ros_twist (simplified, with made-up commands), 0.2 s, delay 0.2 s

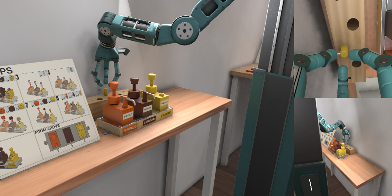R 429 -402 126, 3 -5 -100, 35 94 -4, 25, tips 0 -21 153, 18 10 152, -18 10 152. Base. Camera 801 585 397, -47 -83 -30, -87 48 4

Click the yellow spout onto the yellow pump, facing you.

twist: {linear: {x: -0.001, y: 0.004, z: -0.050}, angular: {x: 0.00, y: 0.00, z: 0.00}}
gripper: {position: 0.025}
thumb: {thumb_x: 0.000, thumb_y: 0.000, thumb_z: 0.000}
index: {index_x: 0.000, index_y: 0.000, index_z: 0.000}
middle: {middle_x: 0.000, middle_y: 0.000, middle_z: 0.000}
cmd_vel: {linear: {x: 0.000, y: 0.000}, angular: {z: 0.00}}
